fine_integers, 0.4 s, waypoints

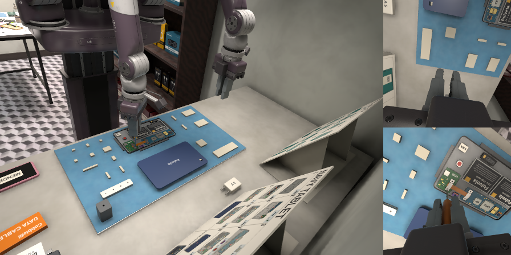R 408 -67 93, 1 0 -100, -65 76 0, 16. L 514 201 217, 0 0 -100, -100 1 0, 14. Base. Camera 932 -361 578, -55 58 -60, 64 75 14
40784,-6665,9303,-10847,29423,-17,1609,51399,20107,21662,-22082,22312,13,1417,0,0,0

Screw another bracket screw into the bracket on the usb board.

40761,-6694,9115,-7605,30434,84,900,51415,20096,21659,-22082,22313,17,1417,-3,-5,0
